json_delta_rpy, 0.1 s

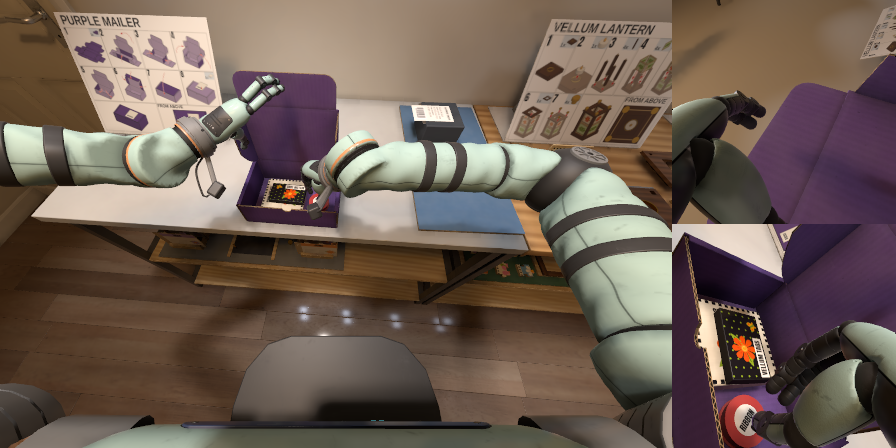R 477 47 901, 8 4 -100, 80 60 9, 15, tips 13 25 104, 18 52 105, 4 53 105. L 564 142 1023, 76 -36 -54, -22 64 -73, 81, tips 13 31 89, 18 -110 90, 3 -110 91. Base. Head 0 49. Camera 167 2 1295, 51 0 -86, 0 -100 0

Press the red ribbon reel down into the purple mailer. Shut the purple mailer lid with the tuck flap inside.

{"right": {"position": {"x": 8.3, "y": 0.9, "z": -15.1}, "rotation": {"roll": -0.8, "pitch": -2.1, "yaw": 0.2}, "grip": 0.10, "thumb": {"thumb_x": 0.0, "thumb_y": 5.7, "thumb_z": -1.1}, "index": {"index_x": 0.0, "index_y": -4.3, "index_z": -0.4}, "middle": {"middle_x": 0.0, "middle_y": -1.9, "middle_z": -0.4}}, "left": {"position": {"x": 18.6, "y": -1.6, "z": 4.0}, "rotation": {"roll": -0.3, "pitch": -0.9, "yaw": 0.1}}}
